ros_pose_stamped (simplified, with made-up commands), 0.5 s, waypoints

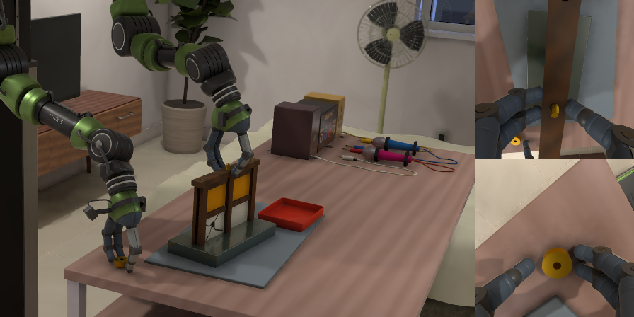R 526 -264 18, -2 1 -100, -90 44 2, 43, tips 0 -30 145, 12 29 146, -12 29 147. L 641 -40 187, 0 0 -100, 100 -7 0, 21, tips 0 19 145, 12 -19 146, -12 -19 146. Base. Camera 1440 -1504 700, -45 85 -28, 87 48 6
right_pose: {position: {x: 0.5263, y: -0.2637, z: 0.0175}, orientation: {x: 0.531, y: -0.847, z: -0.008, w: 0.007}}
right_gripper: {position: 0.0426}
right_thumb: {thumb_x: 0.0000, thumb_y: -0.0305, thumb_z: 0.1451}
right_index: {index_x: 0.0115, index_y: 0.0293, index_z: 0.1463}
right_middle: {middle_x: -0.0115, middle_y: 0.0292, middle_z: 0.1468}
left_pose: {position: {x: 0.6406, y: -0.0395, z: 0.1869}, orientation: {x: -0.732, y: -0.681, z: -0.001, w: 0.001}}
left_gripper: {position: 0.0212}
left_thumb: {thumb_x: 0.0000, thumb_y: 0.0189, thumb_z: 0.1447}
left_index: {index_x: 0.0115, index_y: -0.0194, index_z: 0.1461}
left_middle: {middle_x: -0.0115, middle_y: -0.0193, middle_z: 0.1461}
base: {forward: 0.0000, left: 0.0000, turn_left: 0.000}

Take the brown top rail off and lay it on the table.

right_pose: {position: {x: 0.5267, y: -0.2639, z: 0.0377}, orientation: {x: 0.531, y: -0.847, z: -0.008, w: 0.007}}
right_gripper: {position: 0.0437}
right_thumb: {thumb_x: 0.0000, thumb_y: -0.0311, thumb_z: 0.1451}
right_index: {index_x: 0.0115, index_y: 0.0299, index_z: 0.1462}
right_middle: {middle_x: -0.0115, middle_y: 0.0302, middle_z: 0.1467}
left_pose: {position: {x: 0.6201, y: -0.0294, z: 0.2239}, orientation: {x: -0.730, y: -0.684, z: 0.000, w: 0.000}}
left_gripper: {position: 0.0062}
left_thumb: {thumb_x: 0.0000, thumb_y: 0.0043, thumb_z: 0.1396}
left_index: {index_x: 0.0115, index_y: -0.0077, index_z: 0.1425}
left_middle: {middle_x: -0.0115, middle_y: -0.0077, middle_z: 0.1423}
base: {forward: 0.0000, left: -0.0002, turn_left: 0.000}
